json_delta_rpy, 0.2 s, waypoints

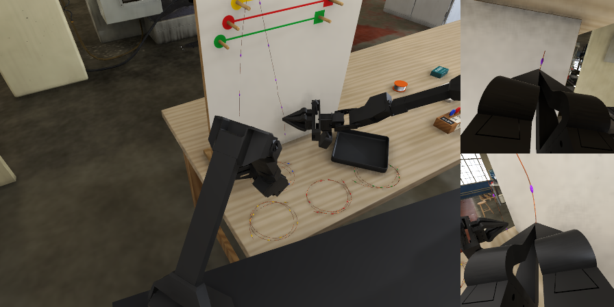R 538 41 902, 48 87 -12, 87 -47 11, 0. L 507 215 846, 96 20 -20, -18 97 14, 0. Camera -156 424 1476, 71 -20 -67, -31 -95 -5

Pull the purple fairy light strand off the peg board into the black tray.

{"right": {"position": {"x": -11.7, "y": -9.4, "z": -7.0}, "rotation": {"roll": -2.1, "pitch": 2.3, "yaw": 0.2}}, "left": {"position": {"x": -10.0, "y": 18.0, "z": 9.5}, "rotation": {"roll": 2.2, "pitch": 2.8, "yaw": -1.3}}}
